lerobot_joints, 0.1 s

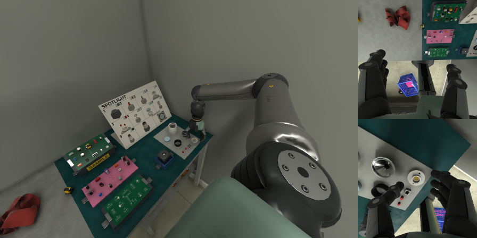R joints 101 74 -123 93 -69 2 -113, 446 -525 49, -2 -1 -100, -76 -65 2, 58, tips 0 -39 145, 23 37 147, 0 37 147, -23 37 147. L joints 150 6 -145 70 -83 69 -143, 564 176 503, 0 0 -100, 0 -100 0, 126, tips 0 76 145, 23 -74 147, 0 -74 147, -23 -74 147. Torso joints 746. Base. Head -44 41. Camera 116 -61 682, 54 -53 -65, -69 -72 0
{"right_j1.pos": 101.3, "right_j2.pos": 74.4, "right_j3.pos": -123.1, "right_j4.pos": 92.5, "right_j5.pos": -68.9, "right_j6.pos": 1.7, "right_j7.pos": -112.8, "right_grip.pos": 46, "right_thumb_x.pos": 0.0, "right_thumb_y.pos": -39.2, "right_thumb_z.pos": 145.3, "right_index_x.pos": 23.0, "right_index_y.pos": 36.8, "right_index_z.pos": 146.8, "right_middle_x.pos": 0.0, "right_middle_y.pos": 36.7, "right_middle_z.pos": 146.9, "right_ring_x.pos": -23.0, "right_ring_y.pos": 36.8, "right_ring_z.pos": 146.6, "left_j1.pos": 149.7, "left_j2.pos": 5.7, "left_j3.pos": -144.8, "left_j4.pos": 69.9, "left_j5.pos": -82.9, "left_j6.pos": 68.7, "left_j7.pos": -143.0, "left_grip.pos": 100, "left_thumb_x.pos": 0.0, "left_thumb_y.pos": 75.7, "left_thumb_z.pos": 144.9, "left_index_x.pos": 23.0, "left_index_y.pos": -74.1, "left_index_z.pos": 146.5, "left_middle_x.pos": 0.0, "left_middle_y.pos": -74.1, "left_middle_z.pos": 146.5, "left_ring_x.pos": -23.0, "left_ring_y.pos": -74.1, "left_ring_z.pos": 146.5, "t1.pos": 746.4, "forward.pos": 0.0, "left.pos": 0.0, "turn_left.pos": 0.0, "pan.pos": -44.0, "tilt.pos": 40.7}

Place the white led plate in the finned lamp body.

{"right_j1.pos": 100.4, "right_j2.pos": 73.9, "right_j3.pos": -123.2, "right_j4.pos": 92.0, "right_j5.pos": -68.0, "right_j6.pos": 1.7, "right_j7.pos": -112.8, "right_grip.pos": 46, "right_thumb_x.pos": 0.0, "right_thumb_y.pos": -39.2, "right_thumb_z.pos": 145.3, "right_index_x.pos": 23.0, "right_index_y.pos": 37.2, "right_index_z.pos": 146.8, "right_middle_x.pos": 0.0, "right_middle_y.pos": 37.1, "right_middle_z.pos": 146.9, "right_ring_x.pos": -23.0, "right_ring_y.pos": 37.3, "right_ring_z.pos": 146.7, "left_j1.pos": 149.7, "left_j2.pos": 5.6, "left_j3.pos": -144.8, "left_j4.pos": 69.8, "left_j5.pos": -82.9, "left_j6.pos": 68.7, "left_j7.pos": -143.1, "left_grip.pos": 100, "left_thumb_x.pos": 0.0, "left_thumb_y.pos": 75.7, "left_thumb_z.pos": 144.9, "left_index_x.pos": 23.0, "left_index_y.pos": -74.1, "left_index_z.pos": 146.5, "left_middle_x.pos": 0.0, "left_middle_y.pos": -74.1, "left_middle_z.pos": 146.5, "left_ring_x.pos": -23.0, "left_ring_y.pos": -74.1, "left_ring_z.pos": 146.5, "t1.pos": 746.4, "forward.pos": 0.0, "left.pos": 0.0, "turn_left.pos": 0.0, "pan.pos": -44.0, "tilt.pos": 40.7}
